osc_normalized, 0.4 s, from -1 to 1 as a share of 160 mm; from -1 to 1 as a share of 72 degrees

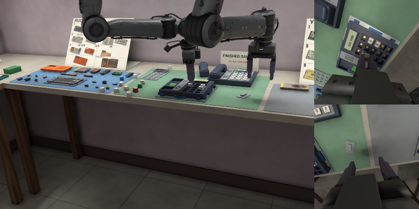R 272 -310 101, 0 0 -100, 0 -100 0, 71. L 283 -26 74, 9 -4 -100, -96 -26 -8, 13. Base. Camera -986 -480 494, 83 41 -38, 42 -91 -6

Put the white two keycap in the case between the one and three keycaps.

[0.000, 0.000, 0.000, 0.000, 0.000, 0.000, -0.51, 0.047, -0.099, -0.090, -0.011, -0.005, -0.177, 0.81, 0.000, 0.000, 0.000]
